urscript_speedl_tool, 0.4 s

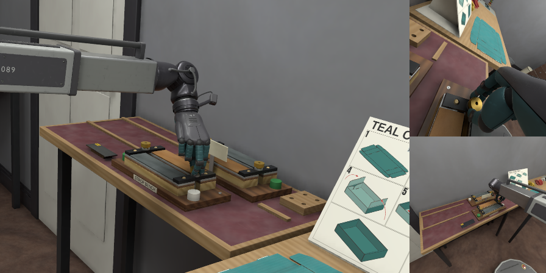R 18 449 1261, 1 100 1, 36 1 -93, 18, tips 15 30 121, 24 63 123, 6 64 122, -8 29 64, -17 31 57. Base. Camera 527, 2 28 96, 100 -9 0

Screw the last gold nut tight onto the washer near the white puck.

speedl(in_tool([0.000, 0.000, -0.001, 0.00, 0.01, 1.23]), a=5)
rq_move(242)
set_thumb([-0.004, -0.039, 0.014])
set_index([0.005, 0.022, 0.005])
set_middle([0.000, 0.018, 0.006])
set_ring([-0.001, -0.001, 0.005])
set_little([0.000, 0.000, 0.000])
set_base([0.000, 0.000, 0.000])
